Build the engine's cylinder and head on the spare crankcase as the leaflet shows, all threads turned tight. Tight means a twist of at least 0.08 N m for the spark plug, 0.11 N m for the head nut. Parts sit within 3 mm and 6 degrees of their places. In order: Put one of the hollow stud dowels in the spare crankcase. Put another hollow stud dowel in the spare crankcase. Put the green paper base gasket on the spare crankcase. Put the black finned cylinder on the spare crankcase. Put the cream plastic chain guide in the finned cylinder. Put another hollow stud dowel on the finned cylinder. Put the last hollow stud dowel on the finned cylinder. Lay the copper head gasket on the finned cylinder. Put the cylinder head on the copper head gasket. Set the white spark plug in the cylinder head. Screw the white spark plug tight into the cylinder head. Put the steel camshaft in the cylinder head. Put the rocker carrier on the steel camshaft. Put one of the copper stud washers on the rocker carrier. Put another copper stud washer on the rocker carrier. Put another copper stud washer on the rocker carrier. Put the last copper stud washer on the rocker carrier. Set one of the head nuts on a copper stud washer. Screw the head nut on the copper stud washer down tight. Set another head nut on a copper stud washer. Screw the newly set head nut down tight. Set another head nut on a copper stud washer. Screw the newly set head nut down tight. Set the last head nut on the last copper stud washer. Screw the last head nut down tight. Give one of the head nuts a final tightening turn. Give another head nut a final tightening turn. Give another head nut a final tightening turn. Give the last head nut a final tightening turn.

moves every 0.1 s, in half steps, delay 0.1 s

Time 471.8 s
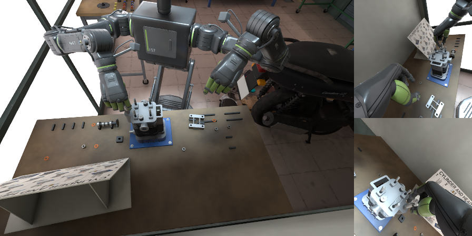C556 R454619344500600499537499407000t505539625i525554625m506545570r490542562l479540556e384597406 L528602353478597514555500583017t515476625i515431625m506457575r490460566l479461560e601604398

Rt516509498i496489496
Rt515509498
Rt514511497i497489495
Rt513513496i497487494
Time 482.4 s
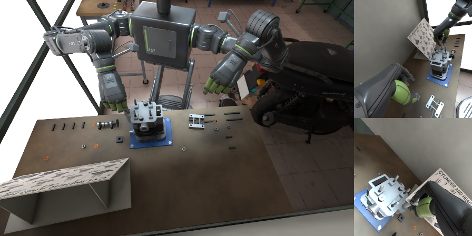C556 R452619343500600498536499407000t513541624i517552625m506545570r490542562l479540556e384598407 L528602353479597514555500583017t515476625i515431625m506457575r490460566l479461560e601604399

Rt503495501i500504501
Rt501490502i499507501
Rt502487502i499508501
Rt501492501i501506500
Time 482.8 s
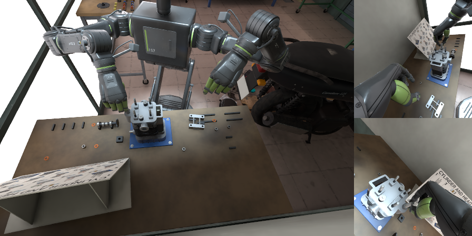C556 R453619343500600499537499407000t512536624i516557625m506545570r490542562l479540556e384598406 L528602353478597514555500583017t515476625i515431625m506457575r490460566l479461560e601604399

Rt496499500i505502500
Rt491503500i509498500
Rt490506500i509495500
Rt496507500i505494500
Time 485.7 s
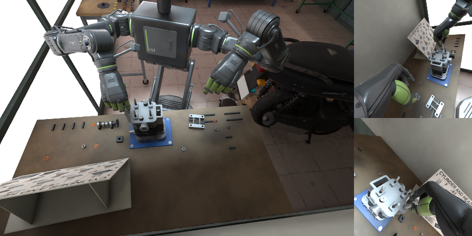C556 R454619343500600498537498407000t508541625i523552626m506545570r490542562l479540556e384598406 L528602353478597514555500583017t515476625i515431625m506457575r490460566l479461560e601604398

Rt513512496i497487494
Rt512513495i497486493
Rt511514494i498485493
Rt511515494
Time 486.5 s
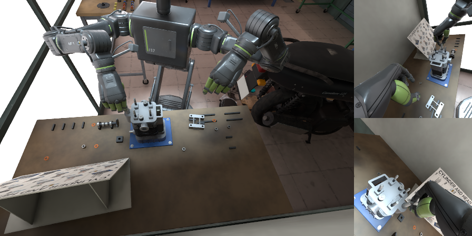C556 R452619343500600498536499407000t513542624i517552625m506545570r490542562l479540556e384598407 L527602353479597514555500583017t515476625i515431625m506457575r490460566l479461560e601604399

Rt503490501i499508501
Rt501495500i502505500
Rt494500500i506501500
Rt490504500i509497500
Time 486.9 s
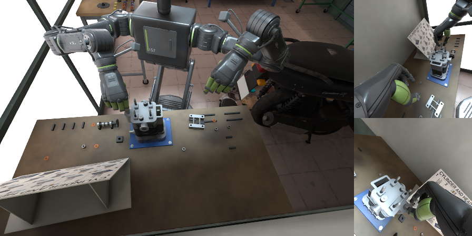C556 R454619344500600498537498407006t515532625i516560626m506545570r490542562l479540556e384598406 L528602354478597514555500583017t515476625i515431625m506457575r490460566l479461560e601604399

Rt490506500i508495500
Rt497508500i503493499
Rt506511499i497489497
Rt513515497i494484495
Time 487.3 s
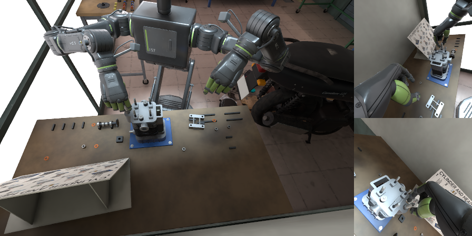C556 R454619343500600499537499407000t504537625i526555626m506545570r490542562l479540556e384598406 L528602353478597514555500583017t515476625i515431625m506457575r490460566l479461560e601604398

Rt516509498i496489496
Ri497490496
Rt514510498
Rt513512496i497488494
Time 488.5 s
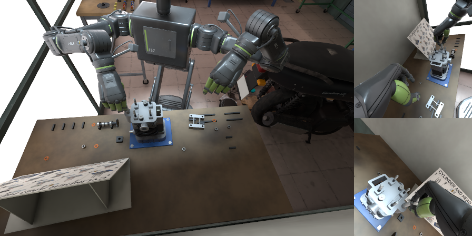C556 R452619343500600498536499407000t513541624i517553625m506545570r490542562l479540556e384598407 L528602353479597514555500583017t515476625i515431625m506457575r490460566l479461560e601604399

Rt502494500i500505500
Rt496499500i504502500
Rt491503500i508498500
Rt490505500i510496500
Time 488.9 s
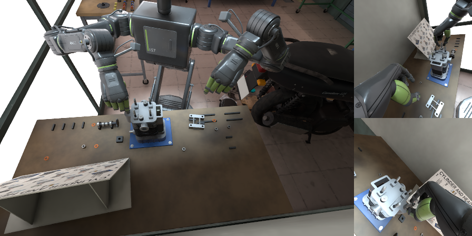C556 R454619344500600498537499407006t514532625i517560626m506545570r490542562l479540556e384598406 L528602354478597514555500583017t515476625i515431625m506457575r490460566l479461560e601604399

Rt494506500i506494500
Rt503509499i500491498
Rt511514498i495486496
Rt514516497i494484494
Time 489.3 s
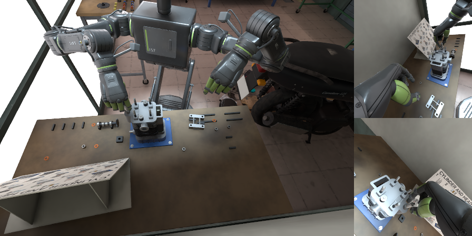C556 R454619344500600499537499407000t505538625i526554625m506545570r490542562l479540556e384598406 L528602353478597514555500583017t515476625i515431625m506457575r490460566l479461560e601604398

Rt514509498i495489496
Rt514509498
Rt514510497i497488495
Rt513513495i498487494
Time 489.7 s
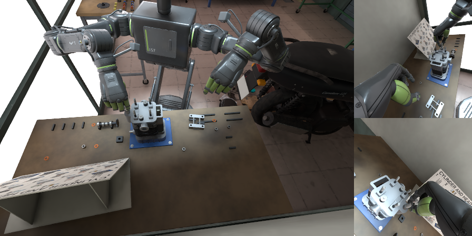C556 R454619344500600498537498407000t509539625i521554626m506545570r490542562l479540556e384598406 L528602353478597514555500583017t515476625i515431625m506457575r490460566l479461560e601604398

Rt512515494i498486493
Rt511517494i499484493
Rt510518493
hold
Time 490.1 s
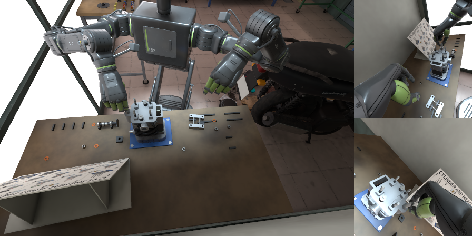C556 R453619343500600499537499407000t513537625i516554625m506545570r490542562l479540556e384598407 L528602353478597514555500583017t515476625i515431625m506457575r490460566l479461560e601604398

Rt508518493
Rt502497500i500503500
Rt502494500i499506500
Ri499506500
Rt499497500i503504500
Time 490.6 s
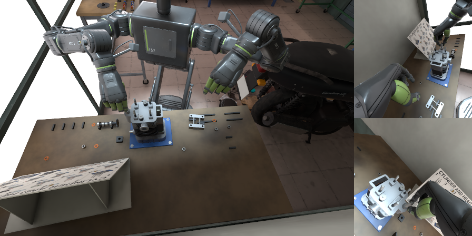C556 R453619343500600499537499407001t514535625i516556625m506545570r490542562l479540556e384598407 L528602353478597514555500583017t515476625i515431625m506457575r490460566l479461560e601604399

Rt493501500i507500500
Rt490504500i510497500
Rt491506500i508495500
Rt498508499i502493499
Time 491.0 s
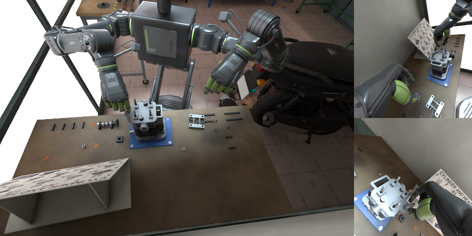C556 R454619344500600499537499407004t509533625i523559625m506545570r490542562l479540556e384598406 L528602353478597514555500583017t515476625i515431625m506457575r490460566l479461560e601604399

Rt507512499i496488497
Rt514515497i494484495
Rt515509498i495489496
Rt515509498
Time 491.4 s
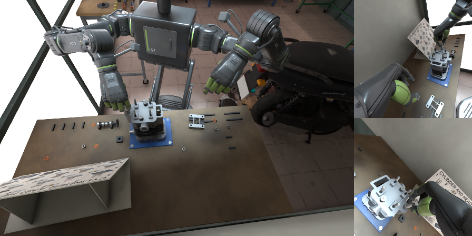C556 R454619344500600498537499407000t507540625i524552625m506545570r490542562l479540556e384598406 L528602353478597514555500583017t515476625i515431625m506457575r490460566l479461560e601604398

Rt514510497i496488495
Rt513513496
Rt512515495i499486494
Rt511517493
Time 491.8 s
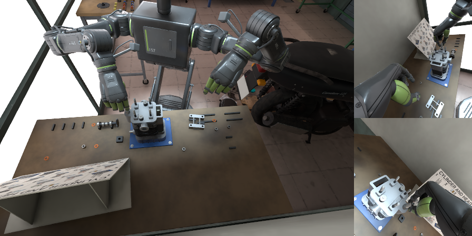C556 R453619343500600498537498407000t511537626i519554626m506545570r490542562l479540556e384598406 L528602353478597514555500583017t515476625i515431625m506457575r490460566l479461560e601604398

Rt510518493i500484493
Ri499483492
Rt509519493
Rt503499500i498502500
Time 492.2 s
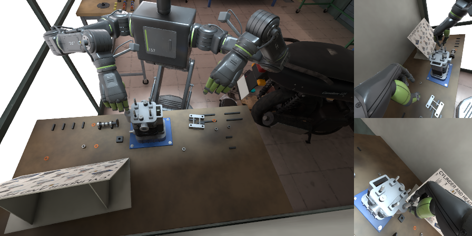C556 R453619343500600498537499407000t512537625i518554626m506545570r490542562l479540556e384598406 L528602353478597514555500583017t515476625i515431625m506457575r490460566l479461560e601604399

Rt502496500i499505500
Rt502494500i499507500
Rt500496500i501504500
Rt495500500i505502500
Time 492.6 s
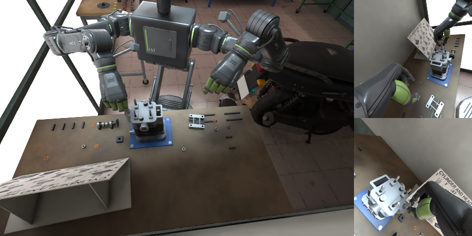C556 R453619344500600499537499407003t514533625i516558625m506545570r490542562l479540556e384598406 L528602353478597514555500583017t515476625i515431625m506457575r490460566l479461560e601604399

Rt491503500i509498500
Rt490506500i509495500
Rt496507500i505494500
Rt504511499i498490498
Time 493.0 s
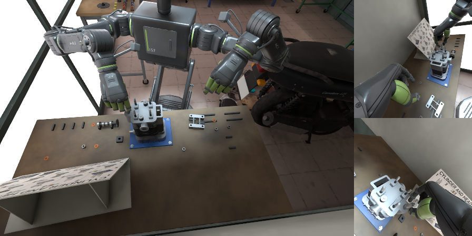C556 R454619344500600499537499407002t506534625i524558626m506545570r490542562l479540556e384598406 L528602353478597514555500583017t515476625i515431625m506457575r490460566l479461560e601604398

Rt512515497i494485495
Rt514515496i495484494
Rt515509498i497489496
Rt515510497
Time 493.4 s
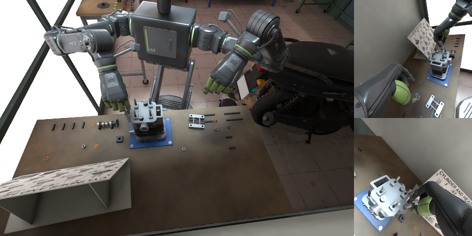C556 R454619344500600499537499407000t507541625i523553626m506545570r490542562l479540556e384598406 L528602353478597514555500583017t515476625i515431625m506457575r490460566l479461560e601604398

Ri495487494
Rt513513495
Rt512515494i496485493
Rt512516494
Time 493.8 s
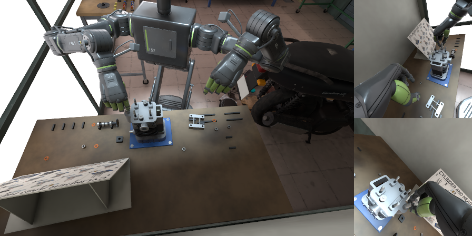C556 R453619343500600498537498407000t510539625i522553626m506545570r490542562l479540556e384598406 L528602353478597514555500583017t515476625i515431625m506457575r490460566l479461560e601604398

Rt511518493i499484493
Ri503485494
hold
Rt502496500i499504500
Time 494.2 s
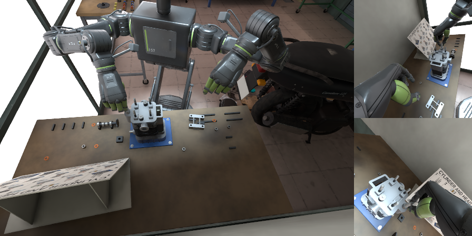C556 R452619343500600499536499407000t514539624i516553625m506545570r490542562l479540556e384598407 L528602353479597514555500583017t515476625i515431625m506457575r490460566l479461560e601604399

Rt502492500i499507500
Rt501493500
Rt497497500i503504500
Rt492502500i508499500
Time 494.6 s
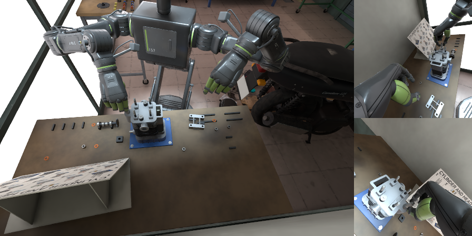C556 R454619344500600499537499407004t515532625i516559625m506545570r490542562l479540556e384598406 L528602353478597514555500583017t515476625i515431625m506457575r490460566l479461560e601604399

R496500501t490505500i510496500
Rt493506500i507494500
Rt500509500i500492499
R500498503t509513498i495487496
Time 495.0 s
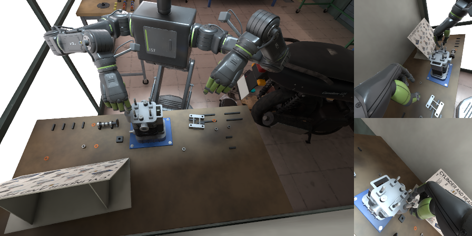C556 R454619344500600499537499407000t505536625i526556626m506545570r490542562l479540556e384598406 L528602353478597514555500583017t515476625i515431625m506457575r490460566l479461560e601604398

Rt514516497i494484494
Rt515509498i496489496
hold
Rt513510497
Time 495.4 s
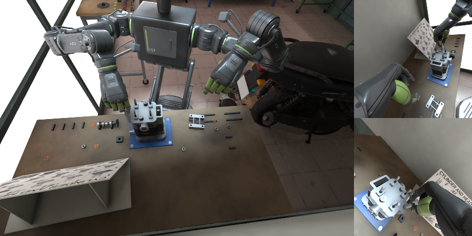C556 R453619343500600498537498407000t509541625i523553626m506545570r490542562l479540556e384598406 L528602353478597514555500583017t515476625i515431625m506457575r490460566l479461560e601604398

Rt512511496i497487494
Rt512513495i497485493
Rt511514494
Rt511515494
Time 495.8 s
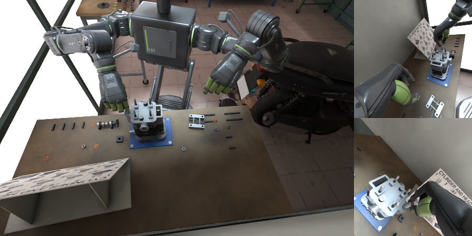C556 R453619343500600498537498407000t511540625i520553626m506545570r490542562l479540556e384598406 L528602353478597514555500583017t515476625i515431625m506457575r490460566l479461560e601604399

hold
Rt509516494i501485494
Rt504495501i498503501
Rt504492501i498507500
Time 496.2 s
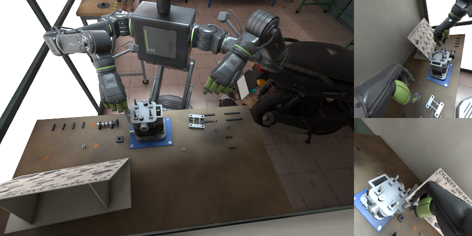C556 R453620343500600498536499407000t512541624i517553625m506545570r490542562l479540556e384598407 L528602353479597514555500583017t515476625i515431625m506457575r490460566l479461560e601604399

Rt504491501i499507500
Rt501495501i502505500
Rt494500500i506501500
Rt490504500i509497500
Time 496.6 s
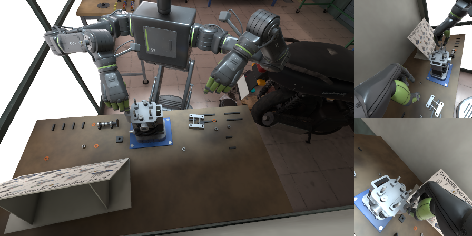C556 R454619344500600498537498407006t514532625i517560626m506545570r490542562l479540556e384598406 L528602354478597514555500583017t515476625i515431625m506457575r490460566l479461560e601604399

Rt490506500i508495500
Rt497507499i503493499
Rt506511498i497489497
Rt513515497i494484495
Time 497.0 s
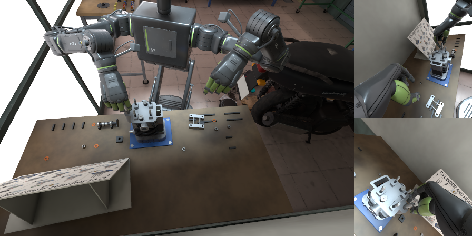C556 R454619344500600499537499407000t505539625i526554625m506545570r490542562l479540556e384598406 L528602353478597514555500583017t515476625i515431625m506457575r490460566l479461560e601604398

Rt515509498i495488496
Ri497489496
Rt515510497
Rt513512496i497488494
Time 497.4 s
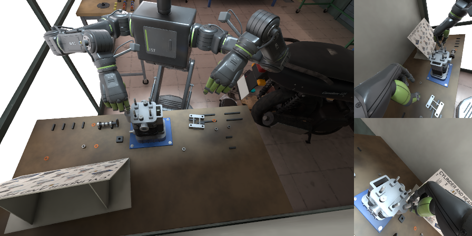C556 R453619343500600498537498407000t510539625i522553626m506545570r490542562l479540556e384598406 L528602353478597514555500583017t515476625i515431625m506457575r490460566l479461560e601604398

Rt512514495i497486493
Rt511515494i497485493
Rt511517493
hold
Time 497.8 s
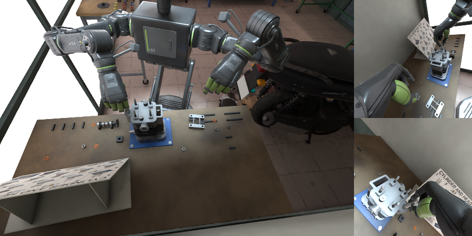C556 R453619343500600498537498407000t511538625i518554625m506545570r490542562l479540556e384598406 L528602353478597514555500583017t515476625i515431625m506457575r490460566l479461560e601604399

Rt510518494
Rt503497501i500503501
Rt502492502i499506501
Rt502490501i499508501
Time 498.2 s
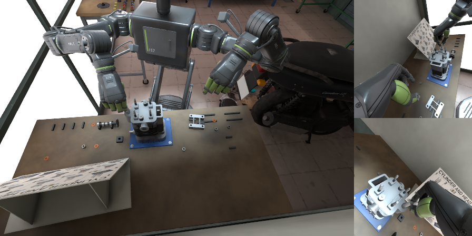C556 R452619343500600498536498407000t513541624i516554625m506545570r490542562l479540556e384598407 L527602353479597514555500583017t515476625i515431625m506457575r490460566l479461560e601604399

Rt501493500i500505500
Rt497498500i505502500
Rt492502500i509499500
Rt490505500i509496500
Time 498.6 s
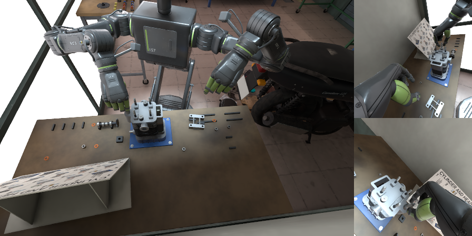C556 R454619344500600498537499407006t512532625i519560626m506545570r490542562l479540556e384598406 L528602353478597514555500583017t515476625i515431625m506457575r490460566l479461560e601604399

Rt494507500i505494500
Rt502510499i499491498
Rt511514498i495486496
Rt514515497i495484494
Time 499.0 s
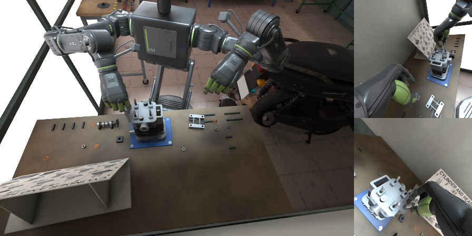C556 R454619344500600499537499407000t506540625i525553625m506545570r490542562l479540556e384598406 L528602353478597514555500583017t515476625i515431625m506457575r490460566l479461560e601604398

Rt515509498i496489496
Ri496489495
Rt513510497i495487494
Rt513512496i497486494
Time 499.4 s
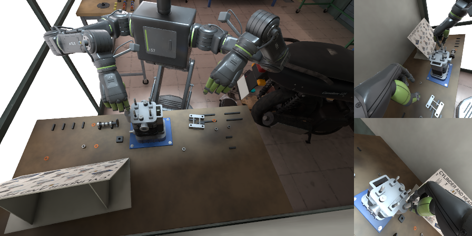C556 R453619343500600498537498407000t510540625i522553626m506545570r490542562l479540556e384598406 L528602353478597514555500583017t515476625i515431625m506457575r490460566l479461560e601604398

Rt512514494i498486493
Rt512516494i499485493
Rt511516494i499484493
Rt510516494
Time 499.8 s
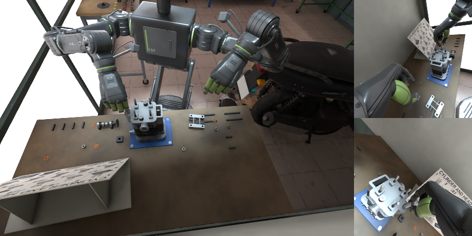C556 R453620343500600498537498407000t511540624i519554626m506545570r490542562l479540556e384598406 L528602353478597514555500583017t515476625i515431625m506457575r490460566l479461560e601604399

hold
Rt504495501i500504501
Rt503489501i499508500
Rt502487502
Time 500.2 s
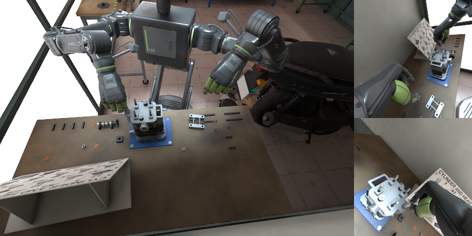C556 R453620343500600498536499407000t513542623i516554625m506545570r490542562l479540556e384598407 L528602353479597514555500583017t515476625i515431625m506457575r490460566l479461560e601604399

Rt499492501i502505500
Rt494500500i507501500
Rt490504500i510497501
Rt491506500i508495500
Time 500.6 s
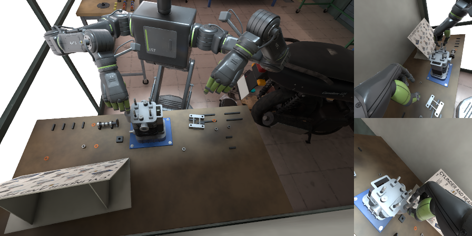C556 R454619344500600498537498407005t510532625i521559625m506545570r490542562l479540556e384598406 L528602353478597514555500583017t515476625i515431625m506457575r490460566l479461560e601604399

Rt498508500i502493499
Rt508513498i496488496
Rt514516497i494484495
Rt515509498i495489496
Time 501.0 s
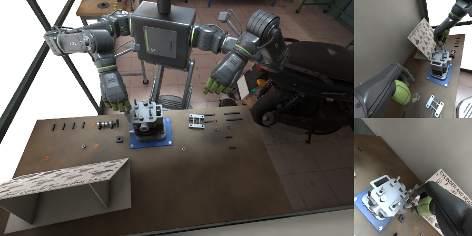C556 R454619344500600499537499407000t507541625i524553625m506545570r490542562l479540556e384598406 L528602353478597514555500583017t515476625i515431625m506457575r490460566l479461560e601604398

Rt514509498
Rt514510497
Rt513512496
Rt512514495i499487494
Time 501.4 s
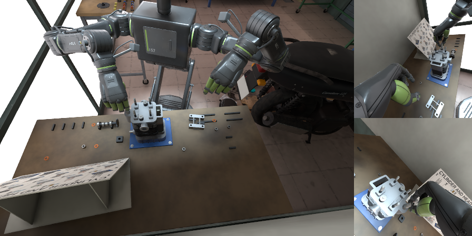C556 R453619343500600498537498407000t510539625i520554626m506545570r490542562l479540556e384598406 L528602353478597514555500583017t515476625i515431625m506457575r490460566l479461560e601604398

Rt512516494i499485493
Rt511517493i499484493
hold
hold
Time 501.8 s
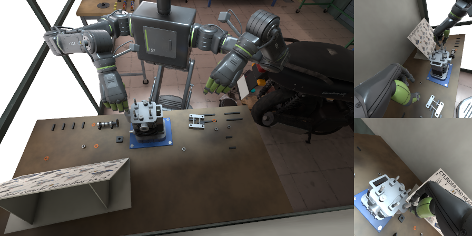C556 R453619343500600498537499407000t511540624i517553625m506545570r490542562l479540556e384598406 L528602353478597514555500583017t515476625i515431625m506457575r490460566l479461560e601604399

Rt504495501i499503501
Rt503491501i499507501
Rt503490501i499508500
Rt501494501i501505500
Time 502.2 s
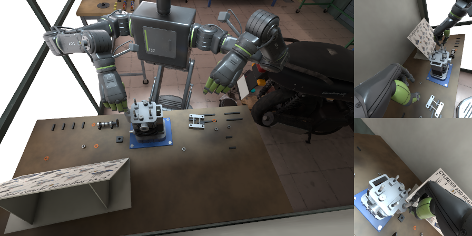C556 R453619343500600499537499407001t513535624i516557626m506545570r490542562l479540556e384598407 L528602353478597514555500583017t515476625i515431625m506457575r490460566l479461560e601604399

Rt495499500i505502500
Rt491503500i509498500
Rt490506500i509495500
Rt496507500i505494500
